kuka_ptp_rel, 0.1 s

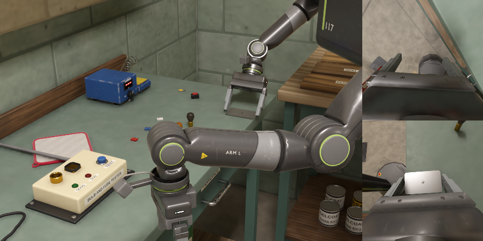R joints -47 56 109 95 -33 -76, 213 -408 915, 43 44 -79, 73 -69 1, 99. L joints 45 9 57 11 -101 6, 641 234 972, 0 0 -100, 0 -100 0, 110. Torso joints 876. Camera 837 961 1576, -26 -87 -42, -95 30 -2

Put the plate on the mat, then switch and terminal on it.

R: PTP_REL {A1 -1.40, A2 2.55, A3 1.80, A4 1.13, A5 1.84, A6 1.11}
R: GRIP(87.0)
L: PTP_REL {A1 0.00, A2 0.01, A3 -0.05, A4 0.01, A5 0.04, A6 -0.01}
